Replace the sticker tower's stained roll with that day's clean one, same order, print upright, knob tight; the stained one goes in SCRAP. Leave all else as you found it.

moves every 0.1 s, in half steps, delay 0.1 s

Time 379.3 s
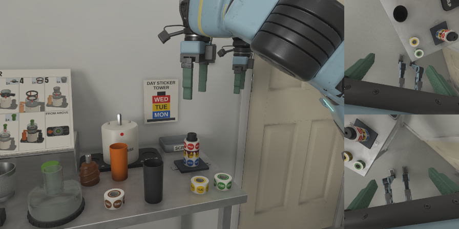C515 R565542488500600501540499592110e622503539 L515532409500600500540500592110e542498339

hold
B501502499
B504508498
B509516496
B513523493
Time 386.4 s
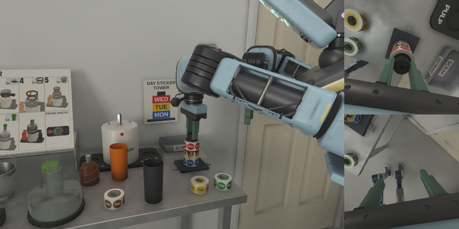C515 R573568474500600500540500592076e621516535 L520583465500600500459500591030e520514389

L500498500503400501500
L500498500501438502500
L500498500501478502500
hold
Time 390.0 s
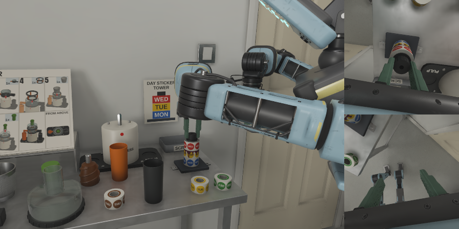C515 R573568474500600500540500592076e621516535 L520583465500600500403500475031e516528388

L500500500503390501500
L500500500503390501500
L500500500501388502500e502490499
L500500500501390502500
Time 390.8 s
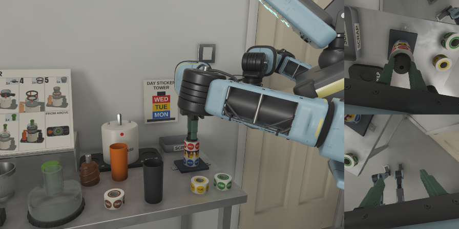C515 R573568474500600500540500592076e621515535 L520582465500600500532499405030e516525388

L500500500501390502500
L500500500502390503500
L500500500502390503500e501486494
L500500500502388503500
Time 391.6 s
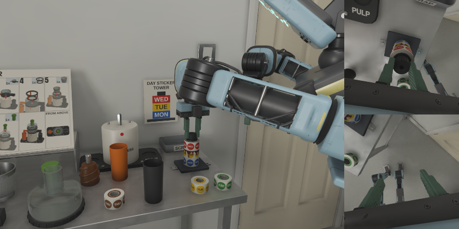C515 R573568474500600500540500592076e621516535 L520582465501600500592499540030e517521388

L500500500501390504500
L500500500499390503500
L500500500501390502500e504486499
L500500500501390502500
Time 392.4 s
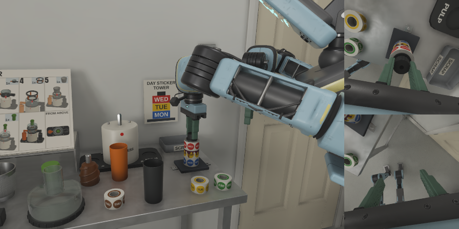C515 R573568474500600500540500592076e621515535 L520582465501600500451500587030e519515389

L500500500501396502500
L500500500501436502500
hold
L500500500499496503500
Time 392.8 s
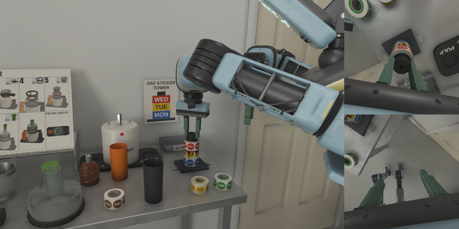C515 R573568474500600500540500592076e621515535 L520582465501600500407501537030e521512389

Le506490501
hold
hold
L500500500501546502514
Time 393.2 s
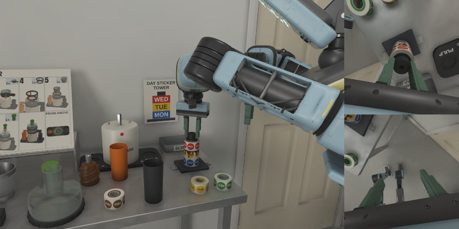C515 R573568474500600500540500592076e621515535 L520582465501600500406501535030e521511390

L500500500499594503500
L497500499499610503500e493514497
L498500501498610501500
L500500500500610500500
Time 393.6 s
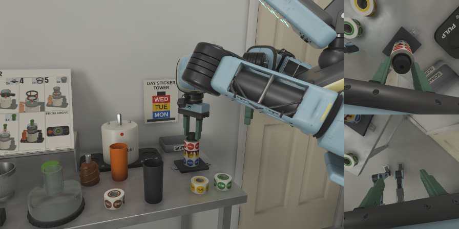C515 R573568474500600500540500592076e621516535 L520582465500600500439500579044e520514389

L500500500500610500500e493512497
L499500498497610499500
L500500500497610499500
L500502500500610500500e494514499
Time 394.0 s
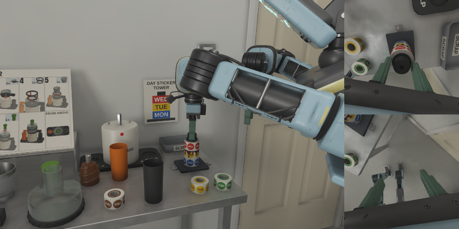C515 R573568474500600500540500592076e621515535 L520582465500600500517500598044e518517389

L500500500500610500500
L500500500498610501500e498508501
L500500500497608499500
L500500500499610498500
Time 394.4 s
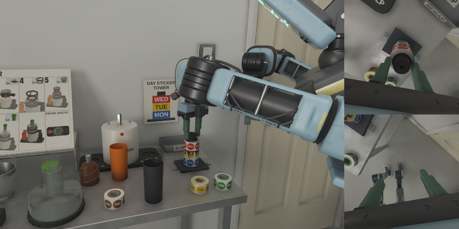C515 R573568474500600500540500592076e621516535 L520582465500600500584500554044e517520388

L500502500499610498500e496514498
L500500500500610500500
L501498502500610500500e499506503
L500500500498610501500
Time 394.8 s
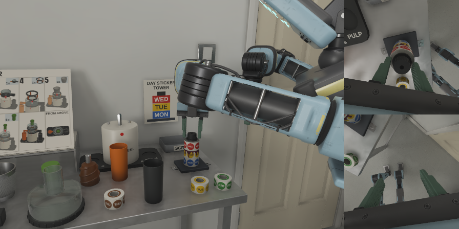C515 R573568474500600500540500592076e621515535 L520582465500600500597500474044e517523388

L500502500498612501500e499506498
L500500500500612500500
L500500500499610498500
L500502500497610499500e500506500
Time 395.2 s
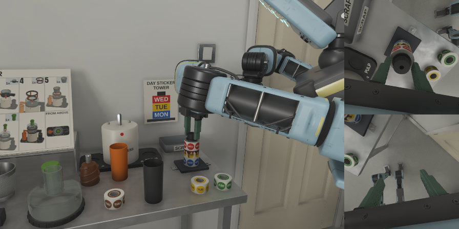C515 R573568474500600500540500592076e621515535 L520582465500600500546500411044e516525388

L500500500500610500500
L500500500500610500500
L500500500500610500500e499502498
L500500500498610501500
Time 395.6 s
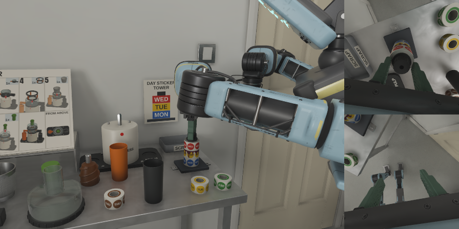C515 R573568474500600500540500592076e621516535 L520582465500600500465500406044e516527388

L500498500498610501500
L500502500499610498500
L500500500499594498475e500500500
L500500500500518500500
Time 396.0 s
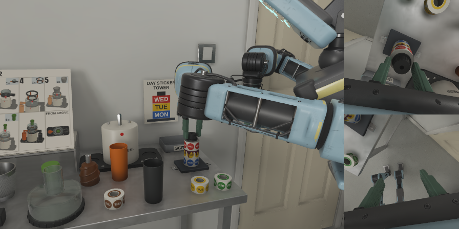C515 R573568474500600500540500592076e621515535 L520582465500600500407500463044e516528388

L500498500501436502500
L500500500501396502500
L500500500501388502500e501494502
L500500500501390502500
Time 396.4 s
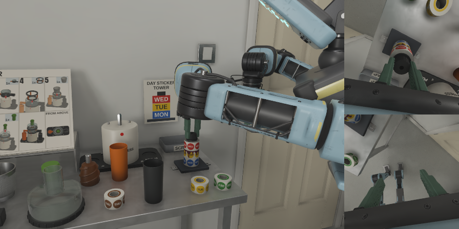C515 R573568474500600500540500592076e621516535 L520582465500600500420500440031e516528388

L500500500501390502500e502488499
L500500500502390499500
L500500500502390499500e500488500
L500500500501388502500
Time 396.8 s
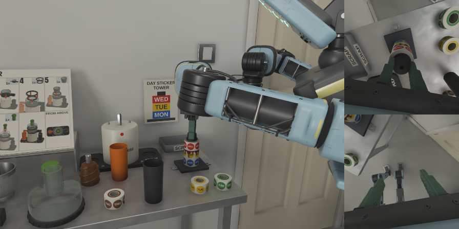C515 R573568474500600500540500592076e621515535 L520582465500600500490500401031e516526388

L500500500501388502500
L500500500503390501500e499494496
L500498500503390501500
L500498500501390502500e502488496
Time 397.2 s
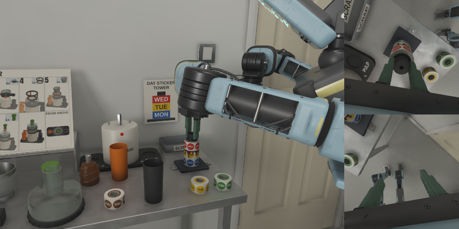C515 R573568474500600500540500592076e621515535 L520582465500600500567500426031e516524388

L500498500501388502500
L500498500501390502500e504484502
L500498500501390502500
L500498500501390502500
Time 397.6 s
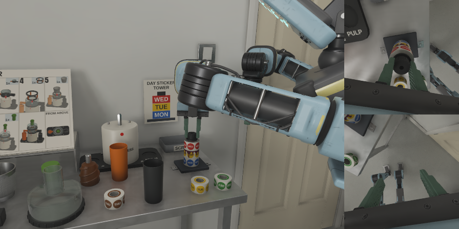C515 R573568474500600500540500592076e621515535 L520582465501600500600499500030e517522388

L500498500501390502500e503488501
L500498500501390502500
L500498500501390502500e504484499
L500498500501388502500
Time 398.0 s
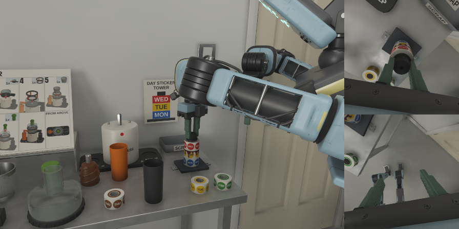C515 R573568474500600500540500592076e621515535 L520582465500600500568500573030e517520388

L500498500501390502500e507480503
L500498500501390502500
L500498500501390502500
L500498500501390502500e508480502
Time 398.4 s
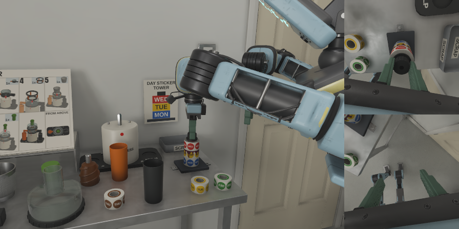C515 R573568474500600500540500592076e621515535 L520582465500600500491500600030e519516389

L500498500501390502500
L500498500501390502500
L500498500501398502500e509480503
L500498500501434502500
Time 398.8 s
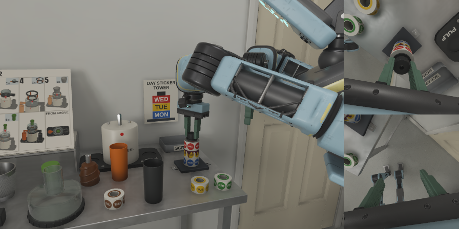C515 R573568474500600500540500592076e621516535 L520582465501600500421501561030e520513389

hold
hold
hold
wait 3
L501496502
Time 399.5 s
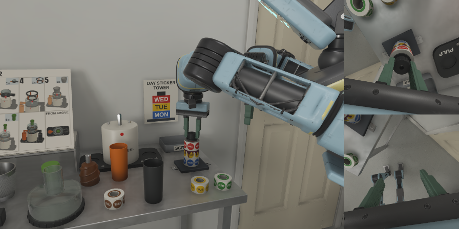C515 R573568474500600500540500592076e621516535 L520582465501600500407501536030e521512390

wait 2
L500496500501546502514
L500496500501592502500
L500498500499608503500e493512497
L500502500498610501500
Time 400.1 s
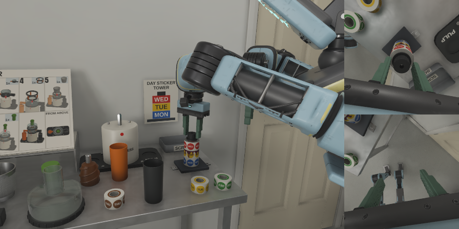C515 R573568474500600500540500592076e621516535 L520582465500600500431500572044e520513389

L500502500497610499500e496512498
L500502500499610498500
L500500500500610500500
L500500500500610500500e494514499
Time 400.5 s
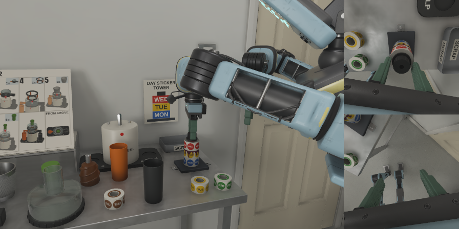C515 R573568474500600500540500592076e621516535 L520582465500600500507500600044e519516389

L500502500497610499500
L500500500498610501500e496512498
L500500500500608500500
L499500498499610498500e497508499
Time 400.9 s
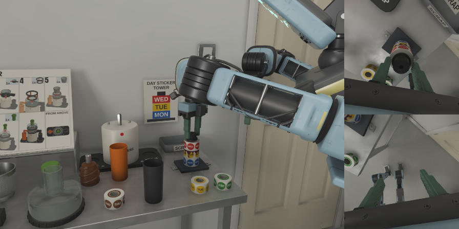C515 R573568474500600500540500592076e621516535 L520582466500600501579500562044e518520388

L500502500497610499500
L501500502498610501500
L500500500500610500500e497508499
L499500498500610500500
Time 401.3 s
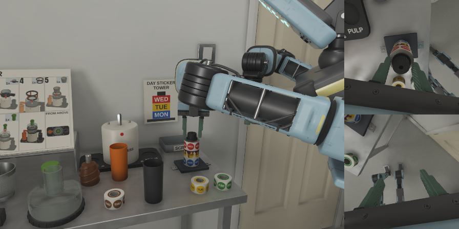C515 R573568474500600500540500592076e621516535 L520582466500600500599500484044e517522388

L500500500500610500500
L501500502497610499500e501510504
L500500500497610499500
L500500500500610500500e497504499
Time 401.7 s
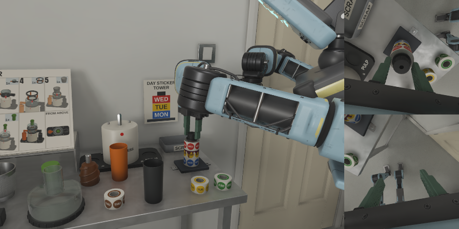C515 R573568474500600500540500592076e621516535 L520582465500600500555500416044e516524388

L499500498500612500500
L500500500500610500500
L501500502498610501500e500506500
L500500500498610501500
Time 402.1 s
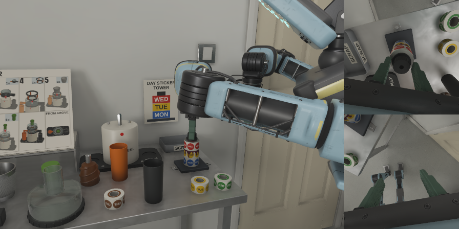C515 R573568474500600500540500592076e621516535 L520582465500600500475500403044e516526388

L500500500499610498500e500500500
L500502500499610498500
L500498500500610500500
L500500500500594500475
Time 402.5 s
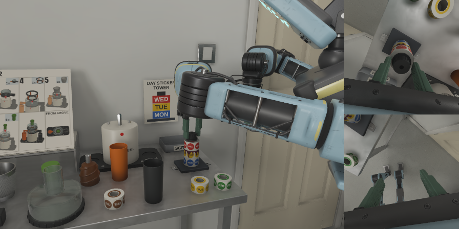C515 R573568474500600500540500592076e621516535 L520582465500600500417500445044e516527388

L500500500500518500500e500498500
L500500500500434500500
L500500500500398500500
L500500500500390500500e502490499
